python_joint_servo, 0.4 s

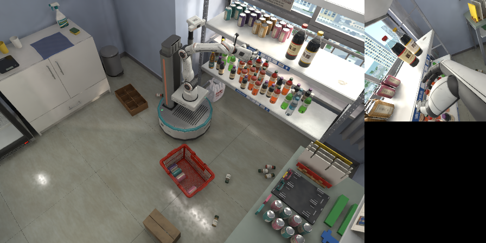R joints 1 -18 84 27 80 19, 490 232 1139, 3 95 -31, 96 -11 -25, 60, tips 21 26 176, 34 107 178, 9 107 178, -14 57 94, -30 55 85. Torso joints 96. Base. Camera 933 -1425 2333, -33 49 -81, 82 57 1
arm.servo_j([0.015, -0.310, 1.464, 0.464, 1.400, 0.330])
arm.gripper.move(0.060)
arm.move_thumb(0.021, 0.026, 0.176)
arm.move_index(0.034, 0.107, 0.178)
arm.move_middle(0.009, 0.107, 0.178)
arm.move_ring(-0.014, 0.057, 0.094)
arm.move_little(-0.030, 0.055, 0.085)
torso.move(0.096)
base.move(0.000, 0.000, 0.000)

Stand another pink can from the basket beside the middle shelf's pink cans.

arm.servo_j([0.056, -0.299, 1.545, 0.401, 1.397, 0.443])
